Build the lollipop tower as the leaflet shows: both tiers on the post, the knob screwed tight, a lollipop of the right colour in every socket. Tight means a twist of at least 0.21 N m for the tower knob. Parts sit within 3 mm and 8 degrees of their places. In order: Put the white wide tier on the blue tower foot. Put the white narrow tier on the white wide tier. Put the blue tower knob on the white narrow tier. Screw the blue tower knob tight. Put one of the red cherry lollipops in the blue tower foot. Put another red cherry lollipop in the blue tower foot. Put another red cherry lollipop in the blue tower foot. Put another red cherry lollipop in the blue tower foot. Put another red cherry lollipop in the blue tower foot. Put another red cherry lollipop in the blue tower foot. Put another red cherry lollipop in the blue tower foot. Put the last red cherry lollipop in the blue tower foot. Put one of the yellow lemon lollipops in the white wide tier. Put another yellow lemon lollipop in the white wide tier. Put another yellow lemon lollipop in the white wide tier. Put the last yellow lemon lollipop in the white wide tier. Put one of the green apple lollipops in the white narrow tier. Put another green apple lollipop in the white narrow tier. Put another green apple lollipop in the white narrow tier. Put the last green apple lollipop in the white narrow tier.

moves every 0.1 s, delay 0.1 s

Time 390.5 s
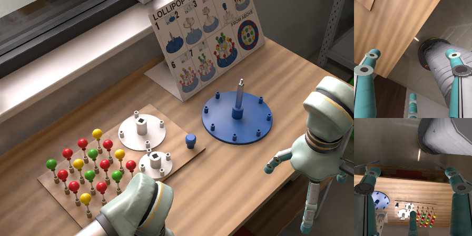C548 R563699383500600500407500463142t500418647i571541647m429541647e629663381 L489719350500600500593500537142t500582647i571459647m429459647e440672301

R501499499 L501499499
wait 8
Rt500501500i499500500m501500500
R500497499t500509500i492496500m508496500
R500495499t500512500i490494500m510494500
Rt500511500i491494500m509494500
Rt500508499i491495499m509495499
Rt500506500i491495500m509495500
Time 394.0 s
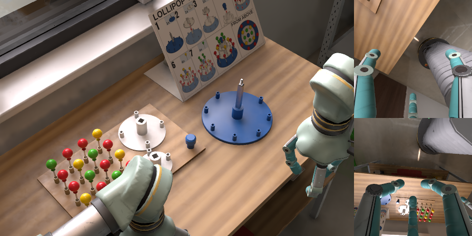C548 R563685382500600500407500463043t500470647i525514646m475514646e629651379 L489707350500600500593500537142t500582647i571459647m429459647e441661301

R500476499e498478501 L500476499e500477502
R501477499e499478502 L500477499e500478502
R501483499e500483503 L501483499e499482502
L501490499e499490502
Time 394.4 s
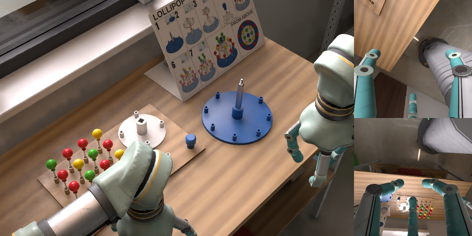C548 R563677383500600500407500463045t500470647i526515647m474515647e629642380 L489698350500600500593500537142t500582647i571459647m429459647e441652301

hold
hold
hold
hold
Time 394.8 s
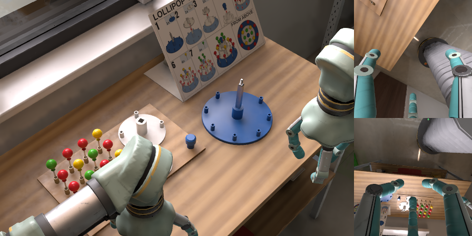C548 R563675383500600500407500463045t500470647i526515647m474515647e629640380 L489696350500600500593500537142t500582647i571459647m429459647e440649301

L501498498
B500500501
B503498507
B507496517
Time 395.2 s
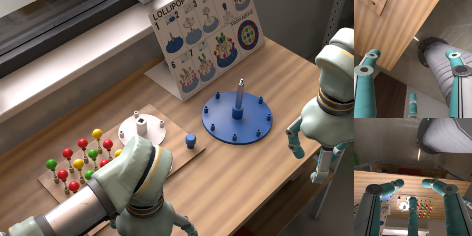C548 R563675383500600500407500462045t500470647i526515647m474515647e629640380 L489696350500600500593500537142t500582647i571459647m429459647e440649301

B512494528
B517492538
B521490548
B525488557
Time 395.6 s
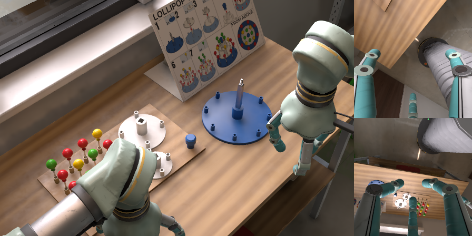C548 R553675388500600500411500454045t500470647i527515647m474515647e621640389 L483696348500600500589500545142t500582647i571459647m429459647e439649297

B528486564
R501498498 B531485570
B533485576
B535484580
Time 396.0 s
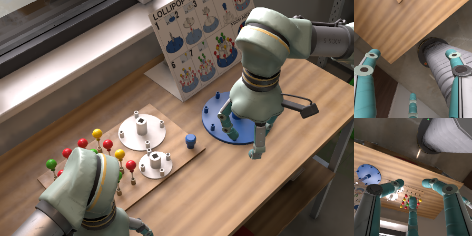C548 R532675396500600500421500438045t500470647i527515647m474515647e599640410 L470696344500600500579500561142t500582647i571459647m429459647e437649285

B536484582
B537484583
B536484582
B535484579
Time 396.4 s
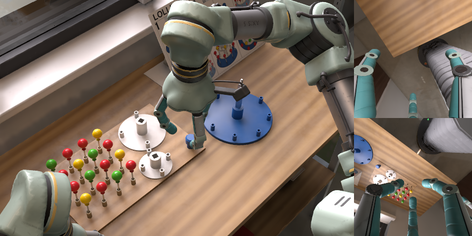C548 R503675400500600500439500421045t500470647i527515647m474515647e565640429 L455696335500600500562500579142t500582647i571459647m429459647e437649270

B533485576
B531485571
B528486564
B525488556
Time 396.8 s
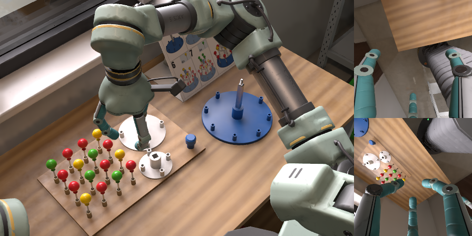C548 R476675398500600500457500410045t500470647i527515647m473515647e531640440 L444696324500600500544500590142t500582647i571459647m429459647e440649256

B521490548
B517492539
B512494529
B507496517
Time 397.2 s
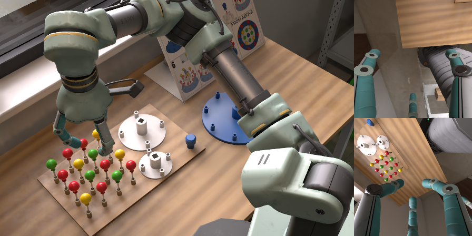C548 R461675394501600500469500405045t500470647i527515647m473515647e507640442 L438696316500600500531500595142t500582647i571459647m429459647e444649247

B503498507
hold
hold
hold
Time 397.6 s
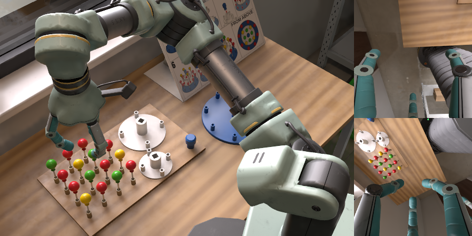C548 R459675392500600500471500404045t500470647i527515647m473515647e502640443 L438696314500600500529500596142t500582647i571459647m429459647e445649245

hold
R502505509
R505511519500499500500
R509521536500495501500
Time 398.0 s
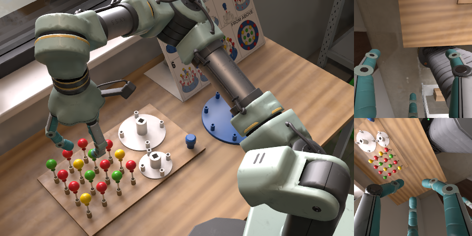C548 R459676394500600500471500404045t500470647i527515647m473515647e502640443 L438696314500600500529500596142t500582647i571459647m429459647e445649246

R511529548500491501500
R512534556500487500500
R512536558500485500500
R512537558500483500500
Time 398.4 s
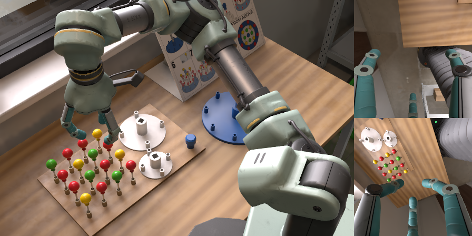C548 R461686410500600500482500402045t500470647i527515647m473515647e511647453 L438696314500600500529500596142t500582647i571459647m429459647e445649246

R512536558500482500500
R512536558501482500500
R512536558501482500500
R512536558501482500500
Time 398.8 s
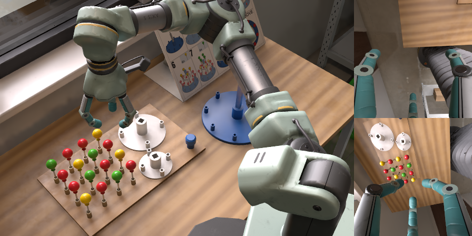C548 R464699431500600500504500400045t500470647i527515647m473515647e523656463 L438696314500600500529500596142t500582647i571459647m429459647e445649246

R513536558501482500500
R512536558501482500500
R512536557500482500500
R512537556500482500500
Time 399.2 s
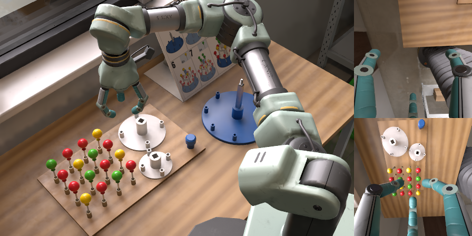C548 R468713452500600500525500403045t500469647i527515647m473515647e534663469 L438696315500600500529500596142t500582647i571459647m429459647e445649246

R512539555501482500500
R511542553501483501500
R510546549501483501500
R509551544501486501500
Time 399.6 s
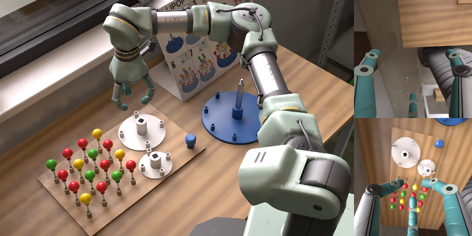C548 R471727472500600499545499411045t500469647i527515647m473515647e541670471 L438696315500600500529500596142t500582647i571459647m429459647e445649246

R509555538501489500500
R507558530
R505559521
R503549512
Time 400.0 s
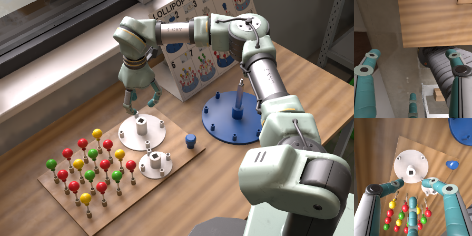C548 R473747485501600499556499417045t500469647i527515647m473515647e542678472 L438696315500600500529500596142t500582647i571459647m429459647e445649246

R502536505
R501519501
hold
hold
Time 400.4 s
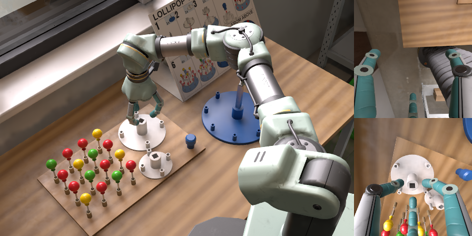C548 R473760488500600500556500417045t500469647i527515647m473515647e541684472 L438696315500600500529500596142t500582647i571459647m429459647e445649246

hold
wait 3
R500498498
R500498497
hold
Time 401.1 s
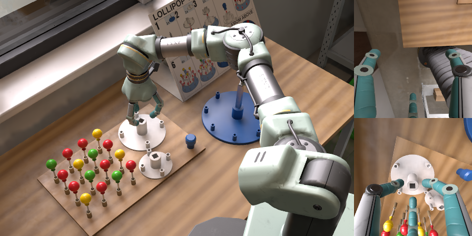C548 R473760487500600500556500417045t500469647i527515647m473515647e541684472 L438696315500600500529500596142t500582647i571459647m429459647e445649246

hold
hold
R500505498
R499511497
R499515497
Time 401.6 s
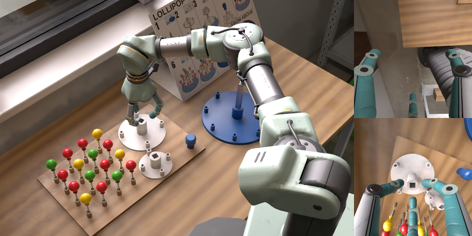C548 R473760487500600500556500417045t500469647i527515647m473515647e540684472 L438696315500600500529500596142t500582647i571459647m429459647e445649246

R500514498
R501511498
R501508498t500505500i496498500m504498500
R501504498t500513500i490494500m510494500
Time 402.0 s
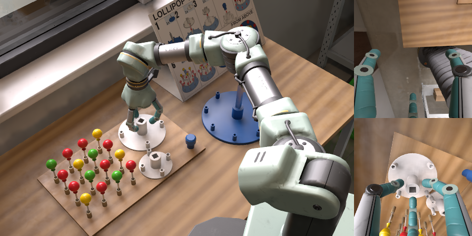C548 R473766487500600500556500417045t500469647i527515647m473515647e539687472 L438696315500600500529500596142t500582647i571459647m429459647e445649246

R500502499t500513500i490494500m510494500
Rt500506500i491495500m509495500
Rt500502498i497498498m503498498
Rt500507495i489494493m509494494
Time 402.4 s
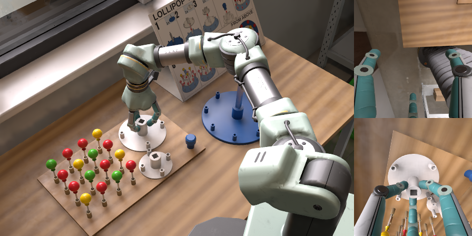C548 R473767486500600500556500417027t500480648i520512648m481511647e539687471 L438696315500600500529500596142t500582647i571459647m429459647e445649246

Rt500514492i482490489m516491489
Rt500515492i482490489m518490489
R501496499t500514493m517491490
R502486498t500513494
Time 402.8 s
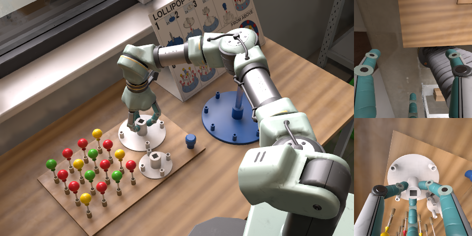C548 R472768487500600500556500417025t500480645i518511646m482510645e539687471 L438696315500600500529500596142t500582647i571459647m429459647e445649246

R503472499
R508455500i483489491m517491491
R515443502
R527438504
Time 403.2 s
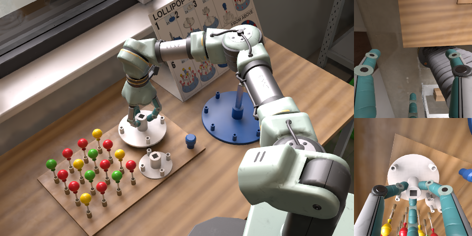C548 R473760487500600500556500417025t500480645i518511645m482510645e541684472 L438696315500600500529500596142t500582647i571459647m429459647e445649246

R537440506500501500500
R548449508500502500500
R554457510
R560465511500503499500
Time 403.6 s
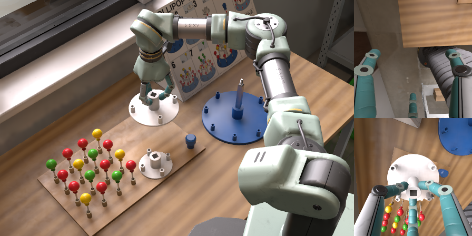C548 R485740489499600500555501416025t500480645i519511646m482510645e554678473 L438696315500600500529500596142t500582647i571459647m429459647e445649246

R563471512
R566476512500503499500
R567479513499503500500
R568481513499503500500
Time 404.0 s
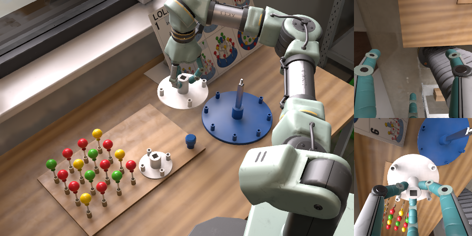C548 R506730495500600501552501415025t500480645i519511646m482510645e573679472 L438696315500600500529500596142t500582647i571459647m429459647e445649246

R568483513500503500500e540515486
R568486513500502499500
R565490512500502499500
R555498510e532501485
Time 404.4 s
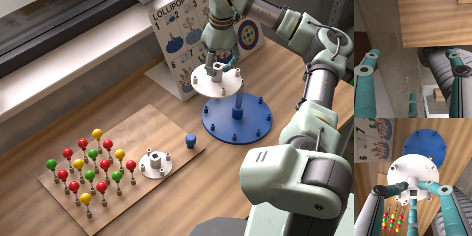C548 R529724500499600500549500413025t500481645i519511646m482510645e590684467 L438696315500600500529500596142t500582647i571459647m429459647e445649246

R541505507e524498488
R523506504e514494493
R510504502e507496496
hold
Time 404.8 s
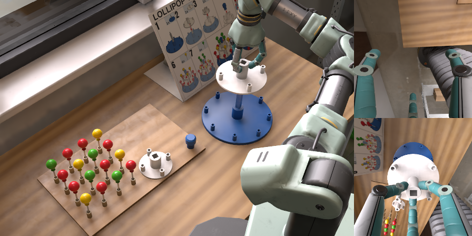C548 R545726504500600500549500413025t500480645i519511646m482510645e599685463 L438696315500600500529500596142t500582647i571459647m429459647e445650246

hold
hold
R501499498
hold
